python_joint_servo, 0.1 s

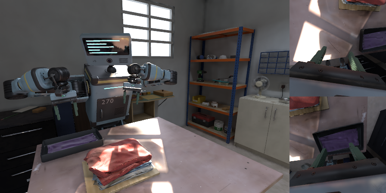R joints 138 75 -92 122 108 -101 50, 383 -350 1077, 1 6 -100, -1 -100 -6, 71. L joints 124 23 -75 117 100 -92 78, 378 13 1088, 9 -19 -98, -32 -93 15, 71. Torso joints 424. Base. Camera 1205 -397 1330, -83 52 -22, 53 85 -2
right.servo_j([2.415, 1.311, -1.611, 2.131, 1.883, -1.763, 0.867])
right.gripper.move(0.071)
left.servo_j([2.171, 0.395, -1.309, 2.047, 1.752, -1.603, 1.370])
left.gripper.move(0.071)
torso.move(0.424)
base.move(0.000, 0.000, 0.000)

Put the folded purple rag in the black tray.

right.servo_j([2.438, 1.302, -1.587, 2.141, 1.914, -1.797, 0.896])
right.gripper.move(0.079)
left.servo_j([2.186, 0.435, -1.281, 2.078, 1.799, -1.629, 1.371])
left.gripper.move(0.079)
